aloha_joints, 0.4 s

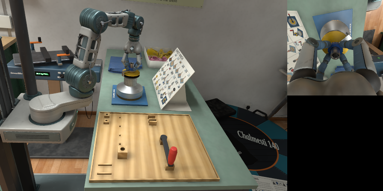R joints -30 -17 11 93 -1 77 -79, 458 354 1048, 0 0 -100, -60 80 0, 43, tips 0 -31 157, 31 0 157, 0 31 157, -30 0 157. Torso joints 577. Base. Camera 374 -850 1550, 13 86 -50, 99 -9 10
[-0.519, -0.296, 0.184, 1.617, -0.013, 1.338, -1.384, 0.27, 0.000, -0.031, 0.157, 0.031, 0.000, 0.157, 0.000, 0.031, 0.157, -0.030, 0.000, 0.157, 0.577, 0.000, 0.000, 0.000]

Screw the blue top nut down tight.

[-0.657, -0.104, 0.165, 1.640, -0.006, 1.333, -0.585, 0.17, 0.000, -0.017, 0.152, 0.011, 0.000, 0.148, 0.000, 0.011, 0.148, -0.010, 0.000, 0.148, 0.578, 0.000, 0.000, 0.000]
